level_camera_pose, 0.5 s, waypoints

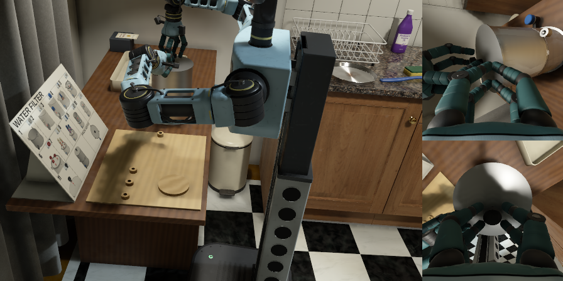R -104 610 1534, 0 100 0, 61 0 79, 28, tips 18 -22 131, 19 22 131, -19 22 131, -19 -22 131. L -125 629 1465, 26 47 84, -14 88 -45, 0, tips 19 5 130, 19 -6 131, -19 -6 132, -19 4 131. Base. Camera 1681, 4 54 84, 100 -7 0
R474653634500600500561500579028t500500500i500500500m500500500r500500500 L469657616526547584486588455000t500500500i500500500m500500500r500500500 B500500500

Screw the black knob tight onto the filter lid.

R474653634500600500440500580029 L469658616526547584486588455000t500493496i500514493m500516492r500487493
